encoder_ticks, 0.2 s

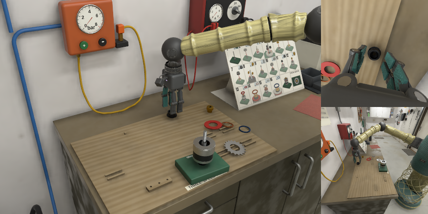R joints 117 45 49 83 -68 -73 -38, 851 -386 58, 0 0 -100, 91 -41 0, 53. Torso joints 591. Camera 251 450 654, 53 -68 -51, -78 -62 1
3381,2560,2611,2988,1278,1212,1612,53,591

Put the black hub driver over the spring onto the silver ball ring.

3380,2560,2610,2989,1278,1215,1614,53,591
